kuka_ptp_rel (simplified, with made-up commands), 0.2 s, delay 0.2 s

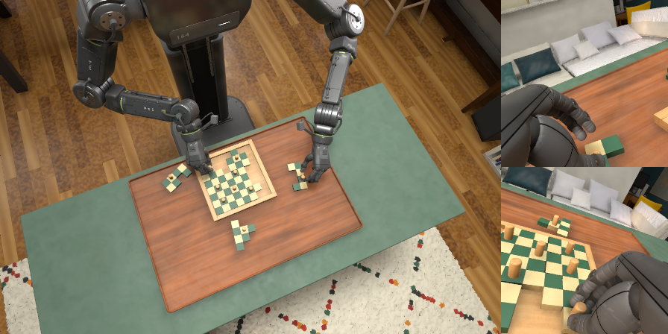R joints -6 32 -45 125 -24 -72 88, 385 -116 39, 26 24 -94, 90 -42 14, 6, tips 12 29 104, 20 48 105, 5 48 106, -8 34 51, -18 34 46. L joints 25 48 -52 97 37 -25 50, 531 161 56, 13 -48 -87, -98 9 -20, 23, tips 12 -22 105, 20 -57 106, 5 -57 105, -8 -34 55, -18 -33 50. Torso joints 792. Base. Camera 742 -147 1008, -30 15 -94, 39 92 3

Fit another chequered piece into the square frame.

R: PTP_REL {A1 -5.50, A2 -7.50, A3 7.44, A4 -0.04, A5 -0.68, A6 4.04, A7 -9.36}
R: GRIP(0.0)
R: SET_ring({ring_x 0.0, ring_y -0.1, ring_z 1.1})
R: SET_little({little_x -0.2, little_y 0.0, little_z 1.2})
L: PTP_REL {A1 0.07, A2 -0.03, A3 -0.04, A4 -0.05, A5 0.05, A6 -0.03, A7 -0.03}
